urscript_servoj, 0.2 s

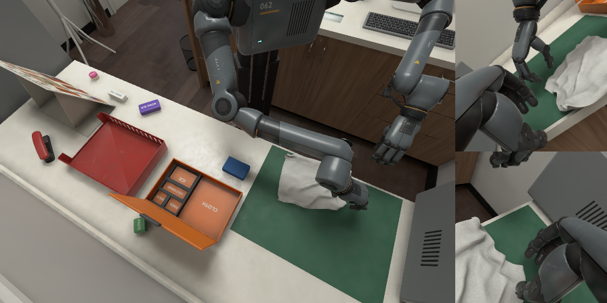R joints 51 13 -47 69 56 -59 -18, 636 86 66, 1 0 -100, 42 91 1, 35, tips 17 21 123, 26 73 124, 6 73 124, -15 73 121. L joints 19 83 -40 124 67 -28 7, 532 231 123, 14 -12 -98, -74 65 -18, 36, tips 17 -20 123, 26 -73 124, 6 -73 125, -15 -73 121. Torso joints 797. Base. Camera 747 -298 800, -45 5 -89, 22 97 -5
servoj([0.8976, 0.2240, -0.8181, 1.2008, 0.9825, -1.0234, -0.3124]) # right
rq_move(161) # right
set_thumb([0.017, 0.021, 0.123]) # right
set_index([0.026, 0.073, 0.124]) # right
set_middle([0.006, 0.073, 0.124]) # right
set_ring([-0.015, 0.073, 0.121]) # right
servoj([0.3332, 1.4450, -0.7016, 2.1566, 1.1726, -0.4881, 0.1249]) # left
rq_move(159) # left
set_thumb([0.017, -0.020, 0.123]) # left
set_index([0.026, -0.073, 0.124]) # left
set_middle([0.006, -0.073, 0.125]) # left
set_ring([-0.015, -0.073, 0.121]) # left
set_torso([0.797])
set_base([0.000, 0.000, 0.0000])

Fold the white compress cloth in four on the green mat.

servoj([0.8966, 0.2230, -0.8192, 1.1994, 0.9790, -1.0210, -0.3088]) # right
servoj([0.3349, 1.4444, -0.7027, 2.1542, 1.1769, -0.4884, 0.1213]) # left
set_base([0.000, 0.000, -0.0002])
